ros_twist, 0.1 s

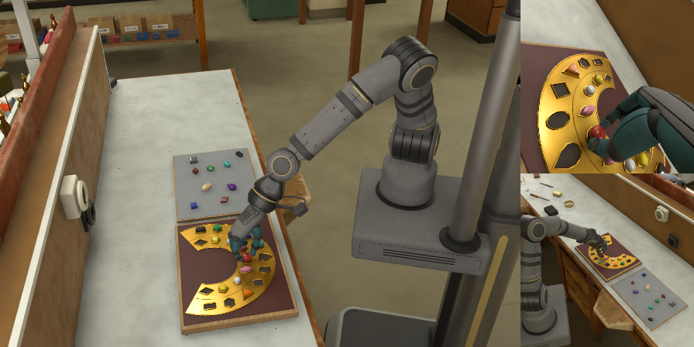R 392 329 32, 1 -1 -100, 70 71 0, 9, tips 14 23 104, 13 53 105, 5 37 55. Base. Camera 155 1106 808, 20 -79 -57, -97 -23 -3

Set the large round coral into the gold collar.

twist: {linear: {x: 0.000, y: 0.000, z: 0.000}, angular: {x: 0.00, y: 0.00, z: 0.00}}
gripper: {position: 0.000}
thumb: {thumb_x: 0.000, thumb_y: 0.000, thumb_z: 0.000}
index: {index_x: 0.000, index_y: 0.000, index_z: 0.000}
middle: {middle_x: 0.000, middle_y: 0.000, middle_z: 0.000}
cmd_vel: {linear: {x: 0.000, y: 0.000}, angular: {z: 0.00}}
